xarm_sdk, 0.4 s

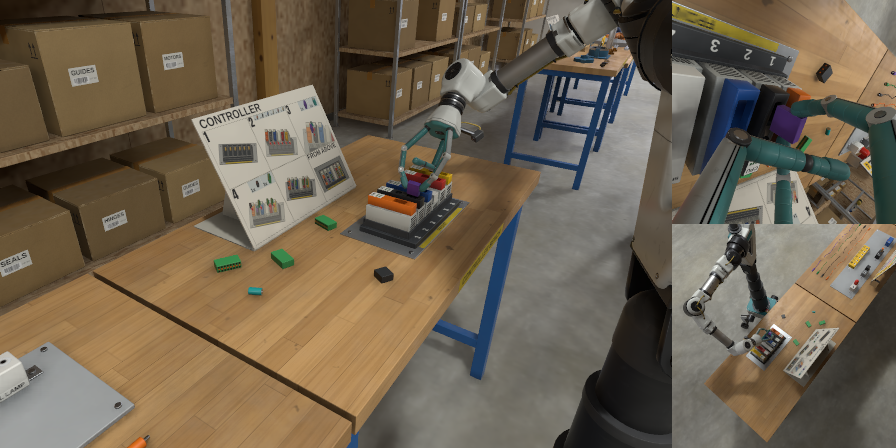R 332 -482 971, 24 67 -70, 37 61 70, 50, tips 0 53 154, 15 6 196, -22 12 199. Base. Camera 288 504 1398, 20 -86 -48, -97 -24 2
arm.set_servo_cartesian([332.0, -482.1, 970.6, 135.1, -5.8, 154.5])
arm.set_gripper_position(242)
arm.move_thumb(0.0, 53.4, 154.0)
arm.move_index(14.7, 5.8, 196.4)
arm.move_middle(-21.6, 11.6, 199.4)
base.move(0.0, 0.0, 0.0)

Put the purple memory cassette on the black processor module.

arm.set_servo_cartesian([331.0, -479.4, 965.3, 134.5, -6.5, 154.3])
arm.set_gripper_position(171)
arm.move_thumb(0.0, 53.5, 153.9)
arm.move_index(5.1, 6.2, 193.9)
arm.move_middle(-13.0, 9.2, 197.4)
base.move(-0.1, -0.1, 0.0)
